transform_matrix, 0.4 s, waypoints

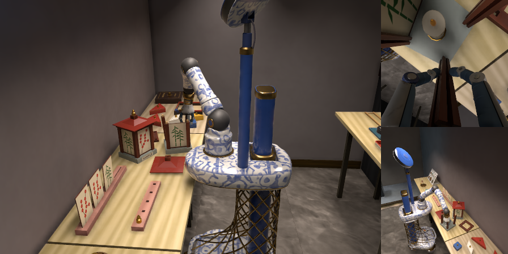R 285 -444 125, 9 3 -100, 27 -96 0, 22, tips 0 -18 146, 17 10 146, -17 10 146. Base. Camera 6 1474 920, 12 -91 -39, -99 -12 -3
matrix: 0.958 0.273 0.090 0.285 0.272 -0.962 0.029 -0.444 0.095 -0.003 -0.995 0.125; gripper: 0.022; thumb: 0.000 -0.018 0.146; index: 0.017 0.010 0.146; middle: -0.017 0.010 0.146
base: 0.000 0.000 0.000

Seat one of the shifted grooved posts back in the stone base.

matrix: 0.961 0.273 0.035 0.291 0.272 -0.962 0.016 -0.443 0.038 -0.006 -0.999 0.121; gripper: 0.007; thumb: 0.000 -0.009 0.142; index: 0.005 0.004 0.141; middle: -0.006 0.004 0.140
